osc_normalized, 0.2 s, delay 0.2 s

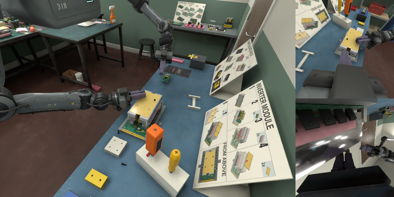R 337 49 116, 77 64 4, -64 77 0, 8. L 376 199 176, 22 -84 -50, -97 -26 0, 0. Base. Camera 579 -473 584, -29 70 -65, 91 41 4

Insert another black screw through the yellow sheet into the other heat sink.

[0.002, -0.007, -0.015, 0.000, 0.000, 0.000, 0.88, 0.000, 0.000, 0.000, 0.000, 0.000, 0.000, 1.00, 0.000, 0.000, 0.000]
